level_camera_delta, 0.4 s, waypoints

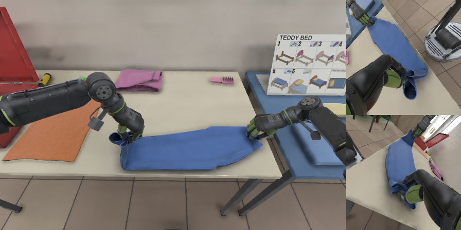R 342 590 398, -20 98 1, -98 -20 1, 2, tips 18 41 123, 22 60 125, 4 57 125, -13 53 122, -27 54 109. L -159 497 331, -35 94 -1, -94 -35 2, 0, tips 14 -39 124, 21 -54 126, 3 -53 125, -12 -47 122, -28 -49 109. Base. Head 0 48. Camera 610, 0 74 67, 100 0 0

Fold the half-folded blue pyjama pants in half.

R501505499499500499498t503537478i497476490m500488495r500499500l500500500 L528504502500501509500t507458475i497526487m501511495r500500499l500499500
